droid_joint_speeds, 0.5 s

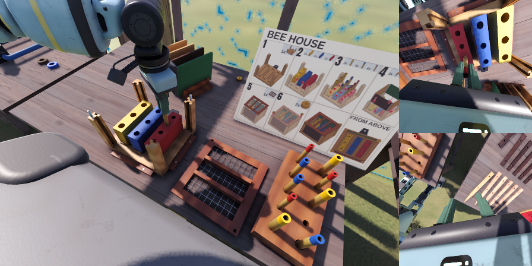R joints 152 65 -97 105 -70 108 -2, 440 -368 302, 0 0 -100, 70 -72 0, 48. L joints 143 59 -111 118 101 -85 27, 447 286 155, 0 0 -100, 49 87 0, 11. Torso joints 384. Base. Head 29 52. Camera 189 36 480, 55 30 -78, 48 -88 0

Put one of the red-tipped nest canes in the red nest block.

[0.00, 0.00, 0.00, 0.00, 0.00, 0.00, 0.00, 0.56, -0.14, -0.01, -0.13, 0.02, -0.18, 0.20, 0.03, 0.93, -0.001, 0.000, 0.000, 0.000, 0.00, 0.00]
